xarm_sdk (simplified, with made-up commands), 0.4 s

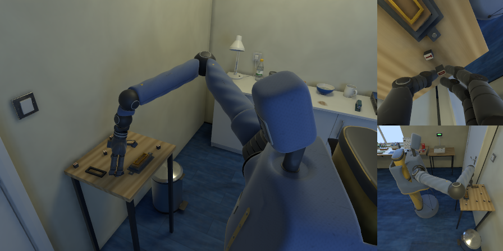R 716 -280 853, 18 27 -95, -54 83 13, 8, tips 0 -16 176, 15 19 178, -15 10 176. Base. Camera 216 491 1658, 16 -83 -54, -98 -21 2
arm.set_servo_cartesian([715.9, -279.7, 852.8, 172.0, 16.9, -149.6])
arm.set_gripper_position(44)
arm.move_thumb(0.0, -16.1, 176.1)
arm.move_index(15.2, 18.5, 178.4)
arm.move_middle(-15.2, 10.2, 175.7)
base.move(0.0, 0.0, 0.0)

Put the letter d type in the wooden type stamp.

arm.set_servo_cartesian([679.3, -345.4, 897.6, 181.3, 14.4, -139.9])
arm.set_gripper_position(0)
arm.move_thumb(0.0, -8.1, 173.2)
arm.move_index(15.2, 6.5, 174.5)
arm.move_middle(-15.2, 8.2, 175.8)
base.move(0.1, 0.1, 0.0)
